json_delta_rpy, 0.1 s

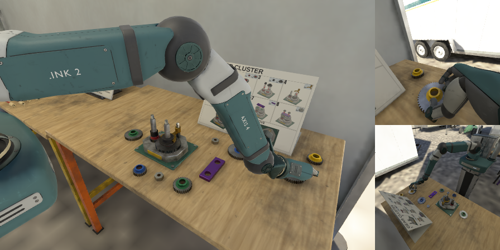R 720 -327 23, 68 21 -71, 30 -95 1, 27, tips 16 17 106, 16 76 108, 6 43 74. Base. Camera 105 -408 529, 63 57 -53, 66 -75 -2

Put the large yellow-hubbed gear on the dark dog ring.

{"arm": {"position": {"x": 2.0, "y": 0.8, "z": -4.2}, "rotation": {"roll": 0.0, "pitch": 0.1, "yaw": 0.3}, "grip": 0.22}}
